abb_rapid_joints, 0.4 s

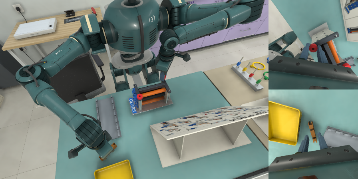R joints 92 52 -100 89 -89 82 100, 506 -306 67, 0 -1 -100, -90 -44 0, 31. L joints 112 27 -102 130 -75 77 144, 288 62 149, 0 0 -100, 70 -71 0, 27. Torso joints 382. Base. Camera 690 -193 661, -59 14 -80, 32 95 -7
T_ROB_R: MoveAbsJ [91.9,52.4,-100.2,88.6,-89.0,81.6,100.1], vmax, fine, tool0;
T_ROB_R: g_MoveTo 30.5;
T_ROB_L: MoveAbsJ [112.1,27.3,-101.6,130.1,-75.4,76.9,143.7], vmax, fine, tool0;
T_ROB_L: g_MoveTo 26.6;
Set_torso [382.0];
Set_base [0.0,0.0,0.0];

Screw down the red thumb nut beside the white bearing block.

T_ROB_R: MoveAbsJ [91.8,52.3,-100.3,88.6,-89.1,81.5,100.2], vmax, fine, tool0;
T_ROB_L: MoveAbsJ [107.4,28.0,-97.5,130.2,-77.7,80.9,89.3], vmax, fine, tool0;
T_ROB_L: g_MoveTo 22.8;
Set_torso [383.1];
Set_base [-0.2,0.2,0.0];
